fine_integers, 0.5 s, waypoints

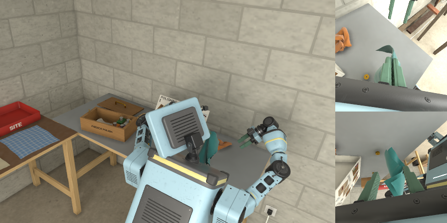R 573 -113 222, -37 59 -71, -85 -53 0, 50. L 467 59 291, 38 -59 -71, -84 -54 0, 2. Base. Camera -804 -409 1137, 75 45 -48, 54 -84 6
57286,-11349,22241,-22851,12585,9352,5049,46690,5882,29138,22901,-12427,9445,240,0,0,0

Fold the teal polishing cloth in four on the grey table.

57286,-11352,22242,-22851,12586,9352,5049,46674,5898,29148,22897,-12429,9444,313,13,-2,1
